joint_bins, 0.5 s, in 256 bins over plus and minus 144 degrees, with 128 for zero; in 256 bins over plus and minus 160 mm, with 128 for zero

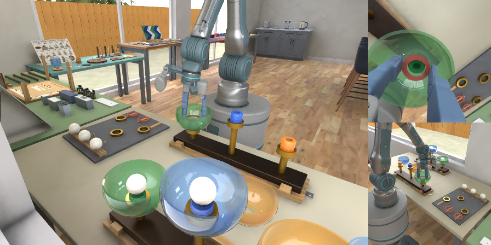R joints -26 8 135 -10 34 161, 369 139 136, 9 -6 -99, 79 -60 11, 58. Torso joints 119. Base. Camera 737 805 484, -43 -79 -44, -88 47 1

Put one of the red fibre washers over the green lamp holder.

128 129 128 128 127 128 155 128 128 128 128
